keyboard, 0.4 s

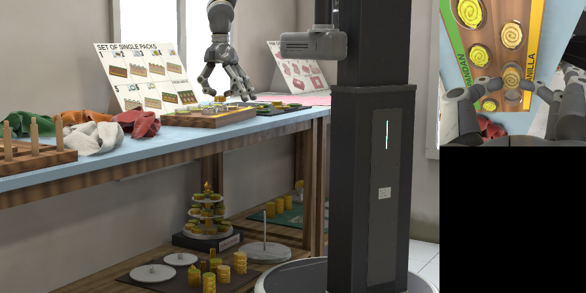R 2 188 2092, 0 100 0, 87 0 -49, 29, tips 0 -30 158, 30 105 171, 0 22 160, -30 105 171. Base. Camera 277, 0 17 99, 100 1 0

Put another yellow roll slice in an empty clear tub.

> a1 f3 s2 q1 x15
